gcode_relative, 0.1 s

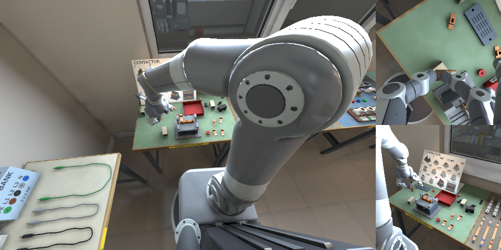R 437 294 152, 16 15 -98, 85 -52 6, 3, tips 0 -15 176, 30 100 175, 0 11 178, -30 97 175. Base. Head -3 56. Camera 11 152 703, 56 -3 -83, -6 -100 0

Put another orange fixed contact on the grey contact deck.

G91 G1 X-4.1 Y-17.9 Z7.7 A0.4 B0.0 C4.7 S0.0
